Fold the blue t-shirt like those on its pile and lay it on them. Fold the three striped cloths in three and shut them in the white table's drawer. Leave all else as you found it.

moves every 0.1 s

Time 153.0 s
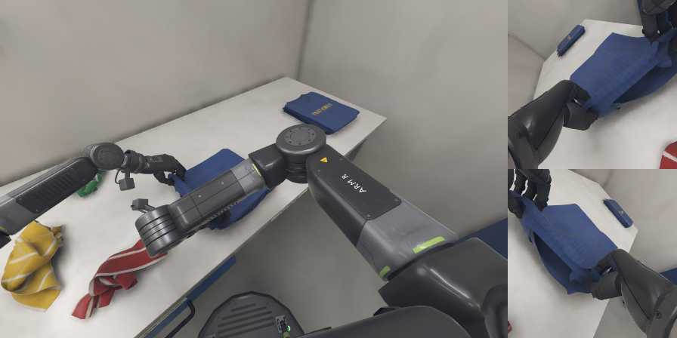C548 R470627313504600508547491588002t514541623i516558626m504558625r488552621l472554609e525565319 L434627346507600505420509440002t515458623i517441625m504441624r487444622l473444610e378576261 E488545

R503485500499500500500e503489503 L502485502
R502485501499500501500e502489502 L502485502
R502488500e502491502 L502488501500500501500
R502492500499500500500 L502491500
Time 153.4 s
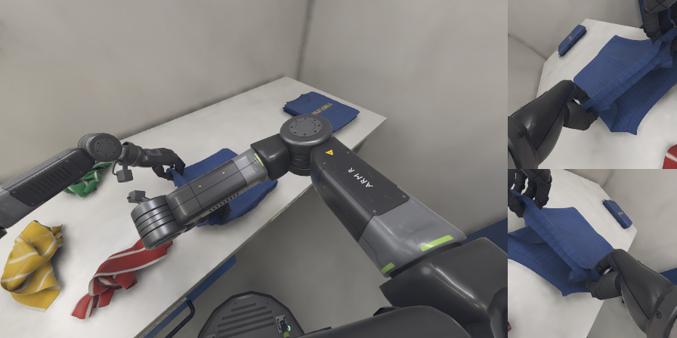C548 R470621314503600507547492588002t514541623i516558626m504558624r488552621l472554609e526561320 L434621347506600505421508440002t515458623i516441625m505441624r487444622l473445610e378573262 E488545

R502495500 L501495500
hold
R501499499
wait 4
R501503498 L501502499
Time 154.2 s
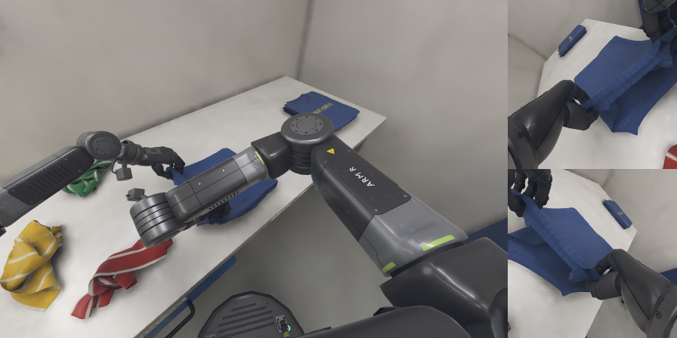C548 R470620314504600507547493588002t514541623i516558626m504558625r488552621l472554609e527560320 L434620347506600505420507440002t515458623i516441625m505441624r487444622l473445610e378573263 E488545

R500506498 L501505499
R500510498 L502509499501500499500
R500514497501500500500e498513497 L502511499
R499515496e496515496 L501513499501500498500m500508497
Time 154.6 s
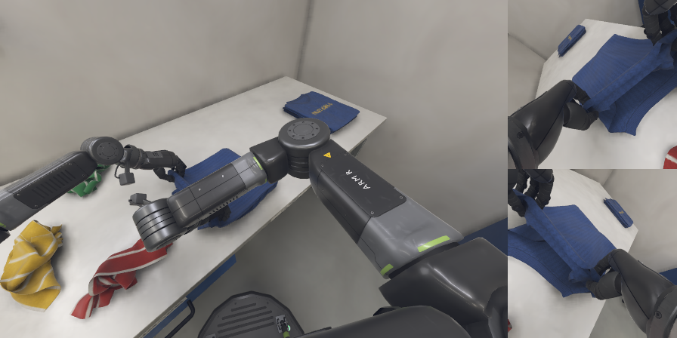C548 R470625313504600507547492588002t514541623i516558626m504558624r488552621l472554609e526564319 L435624347507600505420509440002t515458623i516441625m505441624r487444622l473445610e378575262 E488545

R499515496e497516496 L502513499501501498500
R499515497e498516497 L502513499501501499500
R500514497501500500500e498515496 L502511499
R500512497e497512496 L501510499501500499500
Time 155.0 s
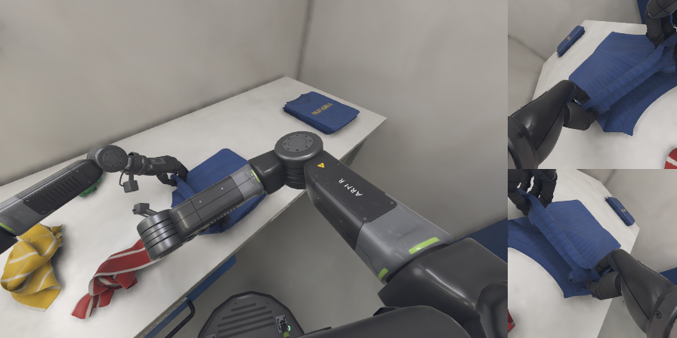C548 R469631312504600507547492588002t514541623i516558626m504558624r488552621l472554609e525570317 L435630347509599507420511441002t515458623i516441625m504441624r487444622l473445610e379578261 E488545

R500508498e500508498 L501506499
L501503499
L501500500
hold
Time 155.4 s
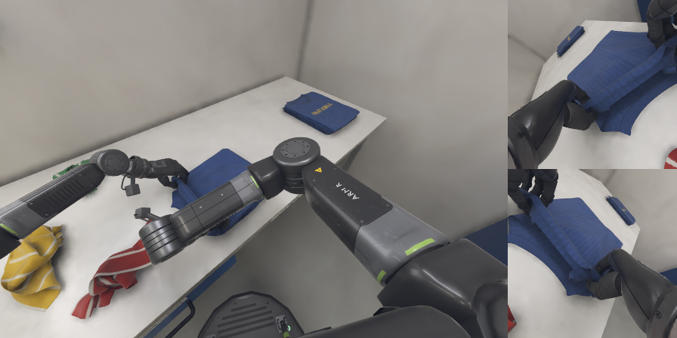C548 R469634312504600508546491588002t514541623i516558626m504558624r488552621l472554609e525572317 L435633347510599507420512441002t515458623i516441625m504441624r487444622l473445610e379579261 E488545

hold
R501500499 Lm500507497l500499500
Lt503484493i504511496m500499500r499494501l498492502
Lt500513501i504490500m500487501r500484501l499481502
Lt500534502i503477500m500475501r500474500l499474501
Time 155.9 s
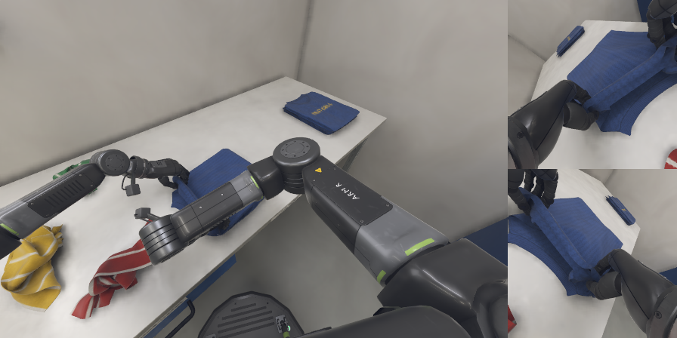C548 R469634312504600508546491588002t514541623i516558626m504558624r488552620l472554609e524573317 L435633347510599507420512441006t516459622i520439625m504436625r487437623l471435612e379580261 E488545

Lt499538501i501476500r501480499l501476498
Lt500525500i501480500m500485500l501485497
Lt500509500i501491500r500492499l501493498
Lt500501500
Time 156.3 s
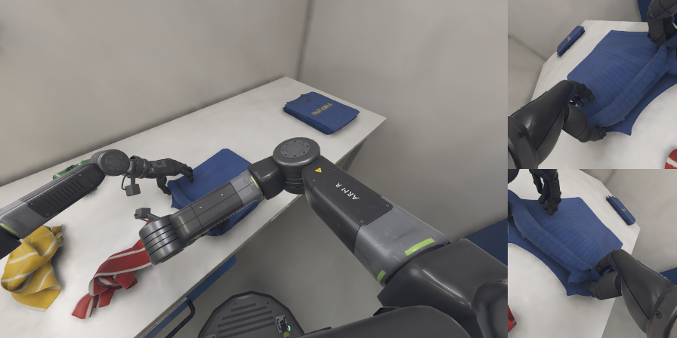C548 R469634312504600508546491588002t514541623i516558626m504558624r488552620l472554609e524573317 L435633347510599507420512441067t515495624i521412626m504413626r488416622l472411609e379579261 E488545

hold
hold
Li500501500
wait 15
L501500498500501500500
L500501496
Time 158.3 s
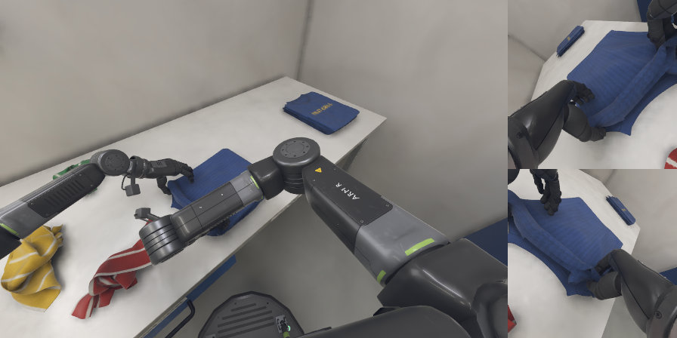C548 R469634312504600508546491588002t514541623i516558626m504558624r488552620l472554609e524573317 L435633347510599507420512441066t515494624i521413626m504412626r487412622l472410609e379580261 E488545

L499503495500502501500
L499504494499502501500
L500505494499502501500
L500506496
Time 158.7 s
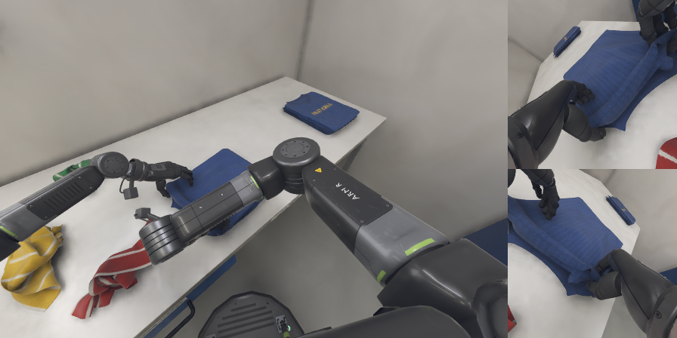C548 R469634312504600508546491588002t514541623i516558626m504558624r488552620l472554609e524573317 L434635345509599506418511444066t515494624i521413626m504412626r487412622l472410609e379580260 E488545

L500508497
L501508499
L501506500e501500501
L501505499
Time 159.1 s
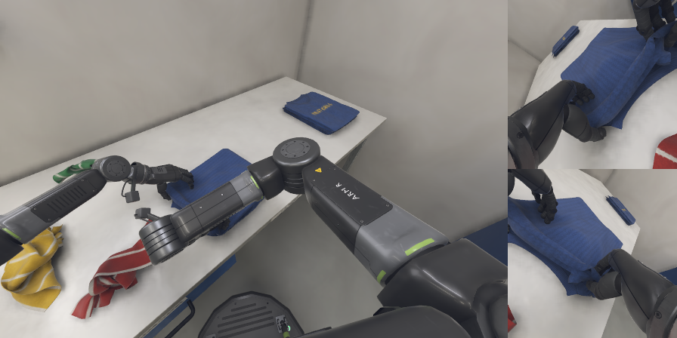C548 R469634312504600508546491588002t514541623i516558626m504558624r488552620l472554609e524573317 L434638345509599506418511444067t516495624i521413626m504412625r487412622l472410609e379581260 E488545

hold
hold
R501499500
Lt499493501i500504500m500505500r500505500l500504500
hold
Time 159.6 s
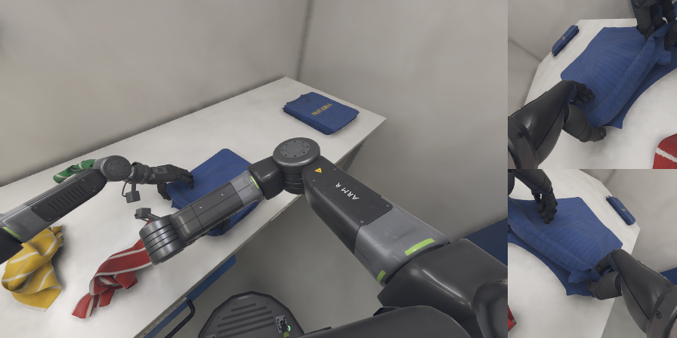C548 R469635312504600508546491588002t514541623i516558626m504558624r488552621l472554609e524573317 L434638345509599506418510444067t516495624i521413626m504412625r487412622l472410609e379581261 E488545

Lt499494500i500504500m500505500r500505500l500504500
Lt499496500i500504500m500505500r500505500l500505500
Li500504500m500505500r500505500l500505500
Lt500495500i500504500m500505500r500505500l500505500
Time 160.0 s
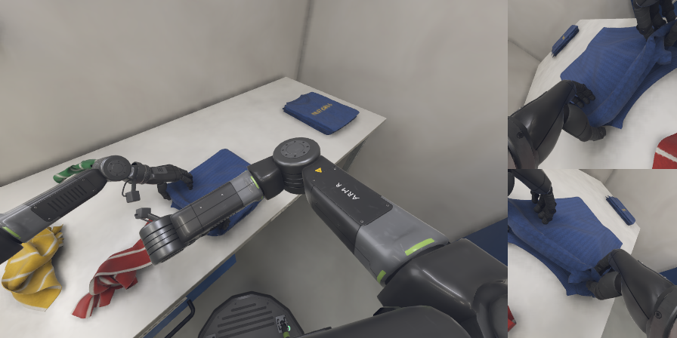C548 R469634312504600508546491588002t514541623i516558626m504558624r488552620l472554609e524573317 L434638345508599506418510444062t516494624i521417626m504417625r487419622l472418609e379581261 E488545

Li500505500m500505500r500505500l500505500
Li500505500m500505500r500505500l500505500
Lt499494500i500505500m500505500r500505500l500505500
Li500505500m500505500r500505500l500505500
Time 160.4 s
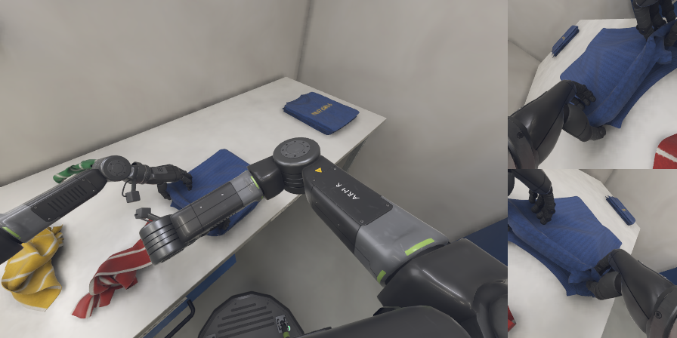C548 R469634312504600508546491588002t514541623i516558626m504558624r488552620l472554609e524573317 L434638345509599506418511444056t515492624i521422626m504422625r487426622l472425609e379581261 E488545

Lt500494500i500506500m500505500r500505500l500505500
Lt500494500i500506500m500505500r500505500l500505500
Lt500493500i500507500m500505500r500505500l500505500
Lt500493500i500507499m500505500r500505500l500505500
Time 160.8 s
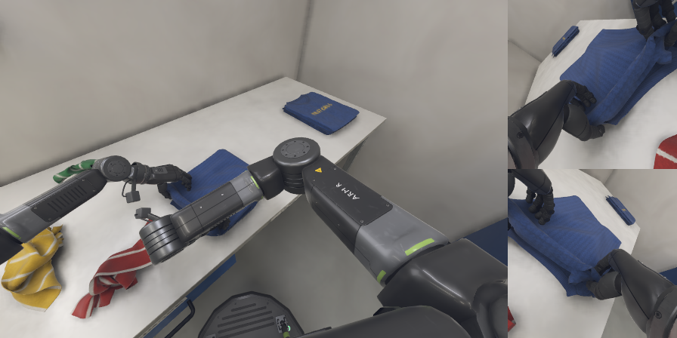C548 R469634312504600508546491588002t514541623i516558626m504558624r488552620l472554609e524573317 L434638345509599507418511444047t515488624i522426626m504426625r487432622l472431609e379581261 E488545

Lt500494500i499508499m500505500r500505500l501506500
Lt500494500i499507499m500505500r500505500l501506500
Lt500494500i500506500m500505500r500506500l500506500
Lt500493500i500506500m500505500r500506500l500505500
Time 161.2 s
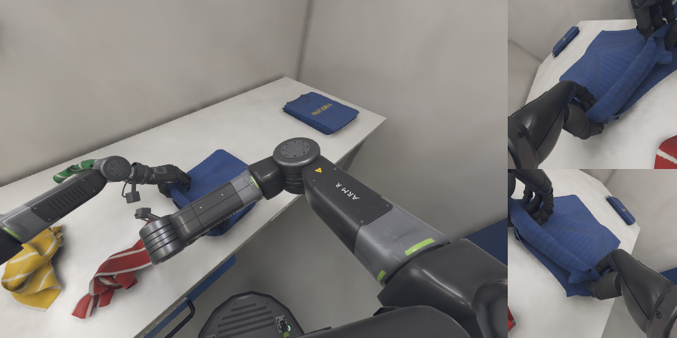C548 R469634312504600508546491588002t514541623i516558626m504558624r488552620l472554609e524573317 L434638345509599507418512444036t515482624i521432626m504431625r487438622l473439609e379581260 E488545

Lt500493500i500506500m500505500r500506500l500505500
Lt499493500i500508499m500505500r500506499l500506500
Lt499493500i500508499m500505500r500507499l500506500
Lt499493500i500503499m500505500r500506500l500506500
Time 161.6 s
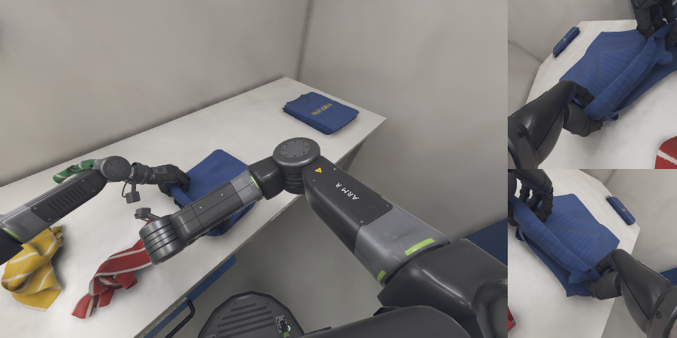C548 R469634312504600508546491588002t514541623i516558626m504558624r488552621l472554609e524573317 L434638345510599507418512444026t515477625i521436626m504435625r487444622l472445609e379581260 E488545

Lt500492499m500505500r500505500l500505500
Lt500492499m500505500r500506500
Lt500492500m500499500
Lm500499500
